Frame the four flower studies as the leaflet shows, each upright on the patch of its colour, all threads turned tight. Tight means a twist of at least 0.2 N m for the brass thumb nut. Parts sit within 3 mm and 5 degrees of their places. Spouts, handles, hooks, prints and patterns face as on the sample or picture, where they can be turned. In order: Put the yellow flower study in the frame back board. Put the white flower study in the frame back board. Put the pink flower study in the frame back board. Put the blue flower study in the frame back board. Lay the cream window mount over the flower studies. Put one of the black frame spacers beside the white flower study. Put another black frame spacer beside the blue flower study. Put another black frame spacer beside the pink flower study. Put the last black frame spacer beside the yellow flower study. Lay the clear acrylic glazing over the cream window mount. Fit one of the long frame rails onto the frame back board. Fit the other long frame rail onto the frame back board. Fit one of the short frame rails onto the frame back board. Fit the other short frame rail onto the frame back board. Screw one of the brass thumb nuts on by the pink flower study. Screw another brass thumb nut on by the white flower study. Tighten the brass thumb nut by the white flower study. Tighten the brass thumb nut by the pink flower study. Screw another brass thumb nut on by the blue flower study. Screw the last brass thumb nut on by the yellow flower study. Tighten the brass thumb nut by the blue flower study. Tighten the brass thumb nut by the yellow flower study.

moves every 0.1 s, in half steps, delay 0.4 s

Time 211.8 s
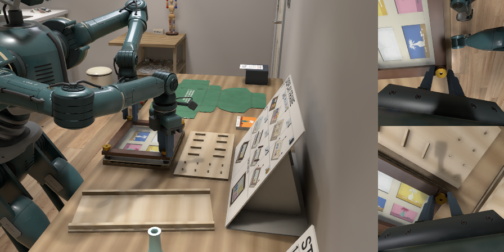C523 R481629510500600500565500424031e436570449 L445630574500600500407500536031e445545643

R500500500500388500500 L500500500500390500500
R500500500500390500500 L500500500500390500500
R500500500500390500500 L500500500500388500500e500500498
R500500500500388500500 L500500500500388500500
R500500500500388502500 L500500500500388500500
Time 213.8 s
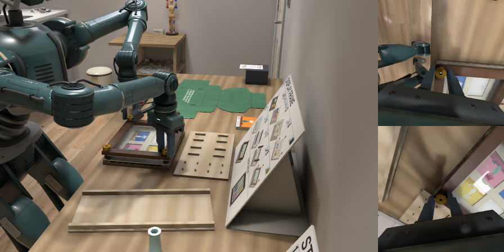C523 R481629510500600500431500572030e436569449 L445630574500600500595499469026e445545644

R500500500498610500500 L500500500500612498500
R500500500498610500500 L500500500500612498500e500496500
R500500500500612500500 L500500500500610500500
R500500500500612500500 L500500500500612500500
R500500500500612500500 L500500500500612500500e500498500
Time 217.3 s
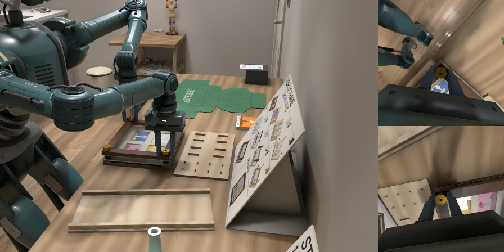C523 R481630509500600500400500503031e436571449 L445630574500600500589500545034e445545643

R500500500500392502500 L500500500500394500500
R500500500500392502500 L500500500500394500500
R500500500502390500500 L500500500500392500500e500500500
R500500500502392500500 L500500500500394500500
R500500498500392500500 L500500500500394500500
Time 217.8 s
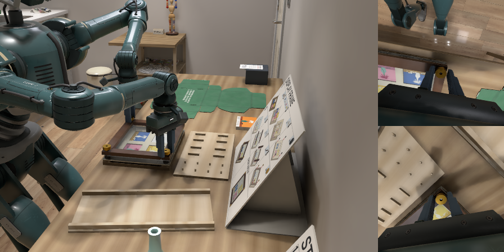C523 R481630510500600500455500411031e436571449 L445630574500600500500500600031e445545643

R500500500500392500500 L500500500500394500500e500498498
R500500500500390500500 L500500500500394500500
R500500500500392500500 L500500500500394500500
R500500500502392500500 L500500500500392500500e500498498
R500500500502392500500 L500500500500392500500
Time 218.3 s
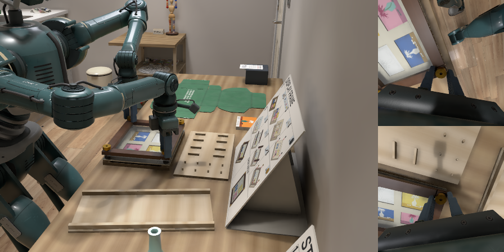C523 R481630509500600500543500410031e436570449 L445630574500600500421500562031e445546644

R500500500500392500500 L500500500500394500500
R500500500500390500500 L500500500500394500500e500500500
R500500500500390500500 L500500500500394500500
R500500500500392500500 L500500500500394500500
R500500500500392500500 L500500500500394500500e500498500
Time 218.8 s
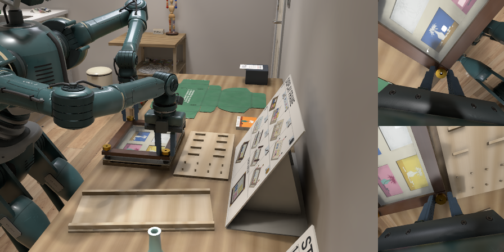C523 R481630509500600500599500490031e436570449 L445630574500600500406500467031e445545643

R500500500500392500500 L500500500500392500500
R500500500500398500500 L500500500502400500500
R500500500500436500500 L500500500500438502500
L502500500500478500500
hold
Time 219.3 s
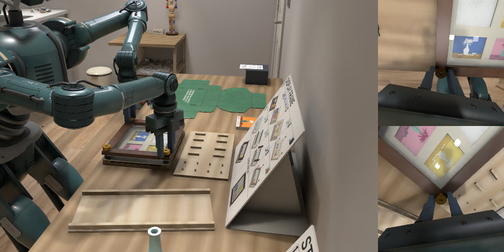C523 R481630510500600500560500580031e436570449 L445630574501600499477500403031e445546644

R500500500500500502500
hold
R500500500500500500500
R500500500500508500481 L500500500500506500481e500492498
R500500500500540500500 L500500500500540500500e500492498
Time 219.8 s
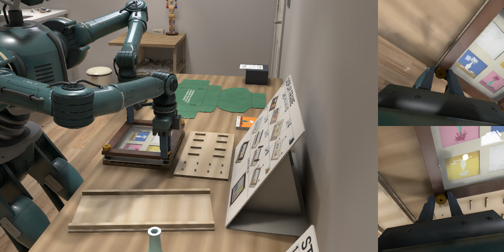C523 R481630509500600500515500599031e436570449 L445630574501600500526500403031e445546644

R500500500500576500500 L500500500500576500500
R500500500500592500500e500492498 L500500500500590500500
R500500500500594500500 L500500500500592500500e500498500
R500500500498596500500 L500500500500594500500
R500500500498596500500 L500500500500594500500
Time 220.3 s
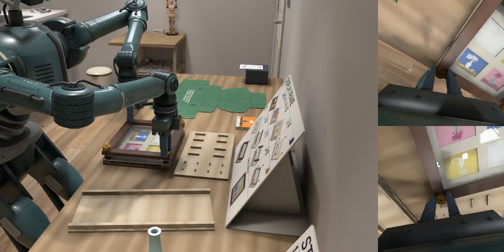C523 R481630509500600500535500594025e436570449 L445630574501600500505500400025e445545643

R500500500498596500500 L500500500500594500500e500498498
R500500500500596500500 L500500500500594500500
R500500500500596500500 L500500500500594500500
R500500500500596500500 L500500502500594500500e498498502
R500500500500596500500 L500500502500594500500
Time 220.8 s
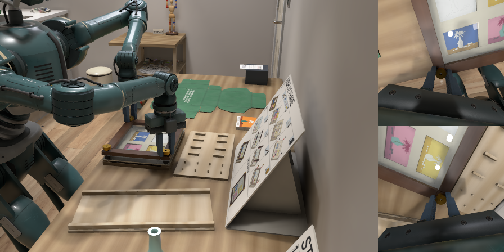C523 R481630509500600500595500531024e436569449 L445630574501600500427500432024e445545643

R500500500498596500500 L500500502500594500500
R500500500498596500500 L500500502500594500500e500496498
R500500500500594500500 L500500502500592500500
R500500500500582500500 L502500502500580500500
R500500500500566500500 L502500500500566500500
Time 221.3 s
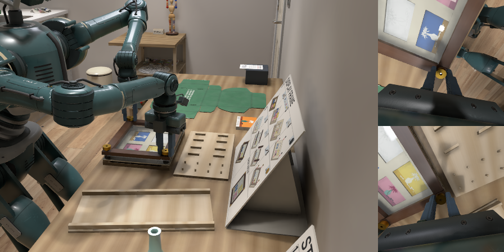C523 R481630509500600501583500444024e436569449 L445630574500600500401500514024e445546643

R500500500500546500500 L500500500500548498500
R500500500500530500500 L500500500500530498500
R500500500500522500500 L500500500500522500500
R500500500500520500500 L500500500500520500500e500494498
R500500500498522500500 L500500500500520500500
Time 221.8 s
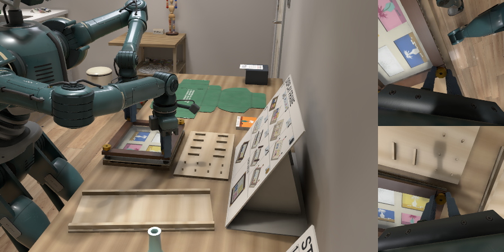C523 R481630509500600500523501403024e436570449 L445630574500600500436500577023e445545644

R500500500498524500500 L500500500500522500500
R500500500500538500500 L500500500500538500500
R500500500500554500500 L500500500500554500500
R500500500500562500500 L500500500500560500500
R500500500500562500500 L500500500500562500500e500494498
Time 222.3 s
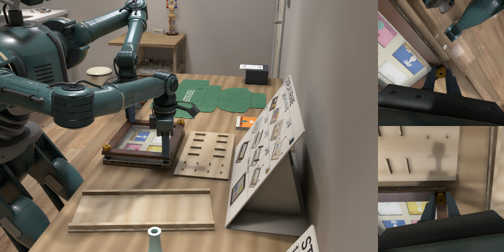C523 R481630509500600500503500400024e436570449 L445630574500600500452500588023e445545643

R500500500500562500500 L500500500500562500500
R500500500500560500500 L500500500500560500500
R500500500500546500500 L500500500500546500500
R500500500500530500500 L500500500500530500500
R500500500500486500500 L500500500500486500500
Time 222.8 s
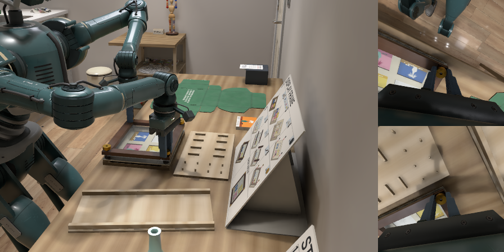C523 R481630509500600500456500410024e436570449 L445630574500600500498500600023e445545643

hold
hold
hold
hold
R500500500500524500500 L500500500500522500500
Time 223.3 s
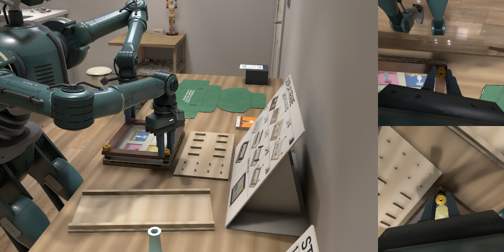C523 R481630509500600501433500426024e436571449 L445630574500600500526500597023e445545643

R500500500500544500500 L500500500500544500500
R500500500500532500500 L500500500500534500500
R500500500500512500500 L500500500500514500500
Le500492498
hold
hold
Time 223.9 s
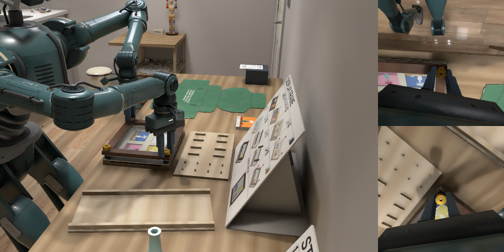C523 R481630509500600501424500435024e436571449 L445630574500600500536500593023e445546643

R500500500500522500500
R500500500500544500500
R500500500500554500500
R500500500500554500500
R500500500500554500500
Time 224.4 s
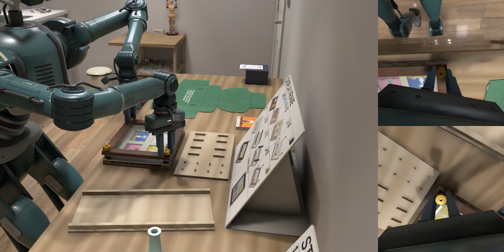C523 R481630509500600501421500439024e436571449 L445630574500600500541500591023e445545643

R500500500500554500500
R500500500500554500500
R500500500500554502500
R500500500500554502500
R500500500498548500500
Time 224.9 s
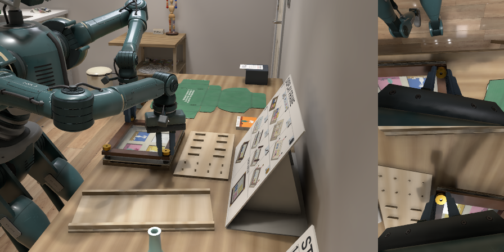C523 R481630509500600501401500486024e436572449 L445630574500600500541500591023e445545643

R500500500500532500500
R500500500500512500500
hold
L500500500500500500500
hold
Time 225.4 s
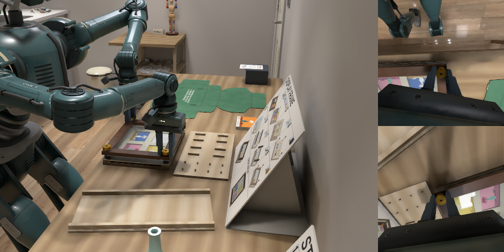C523 R481630509500600500405500533023e436572449 L445630574500600500542500591023e445545643

hold
hold
hold
R500500500500500500510
R500500500500500500508
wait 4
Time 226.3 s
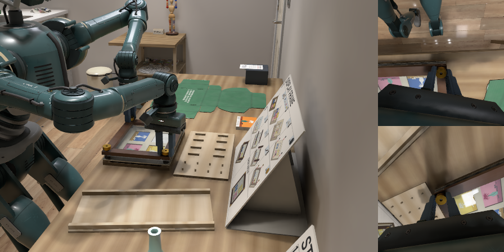C523 R481630509500600501406500535029e436572449 L445630574500600500541500591023e445545643

R500500500500492500500
R500500500500456500500
R500500500500416500500
R500500500500398500500
R500500500502396500500
R500500500502394500500
R500500500500402498500
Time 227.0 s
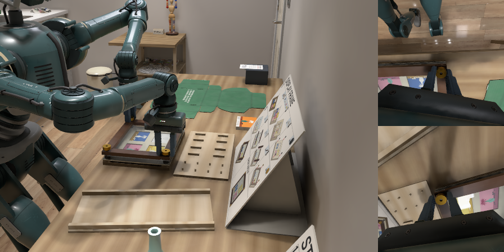C523 R481630509500600500401500512031e436572449 L445630574500600500541500591023e445545643

R500500500500438498500
R500500500500478500500
R500500500
hold
R500500500500506500481
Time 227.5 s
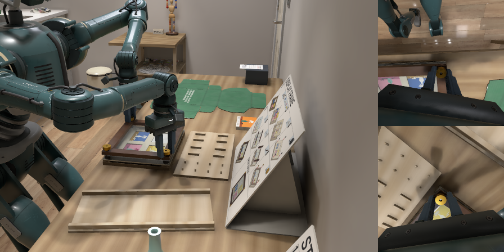C523 R481630509500600501432501426031e436572449 L445630574500600500541500591023e445545643

R500500500500526500500
R500500500500542500500
R500500500500532500500
hold
hold
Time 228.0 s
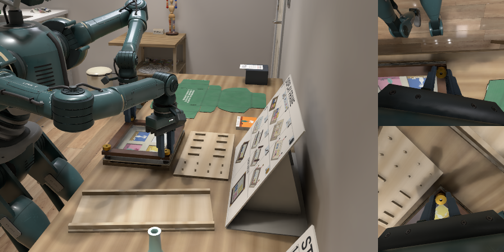C523 R481630509500600501431501428025e436572449 L445630574500600500541500591023e445545643

R500500500500522500500
R500500500500544500500
R500500500500552500500
R500500500500552500500
R500500500500552500500
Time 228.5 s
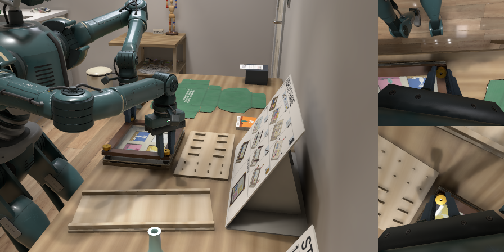C523 R481630509500600501418501443024e436572449 L445630574500600500541500591023e445545643

R500500500500490500500 L500500500500500500500
hold
hold
hold
hold
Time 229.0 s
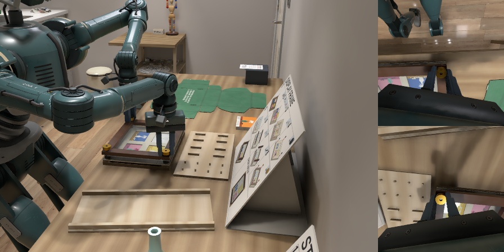C523 R481630510500600501402501482023e436573449 L445630574500600500541500591023e445545643

R500500500500522500500
R500500500500542500500
R500500500500534500500
hold
hold
R500500500500504500510 L500500500500500500510
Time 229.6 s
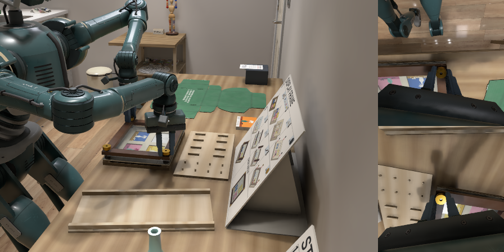C523 R481630510500600501402500479023e436573449 L445630574500600500541500591023e445545643

R500500500500504500509 L500500500500500500509
hold
hold
hold
hold
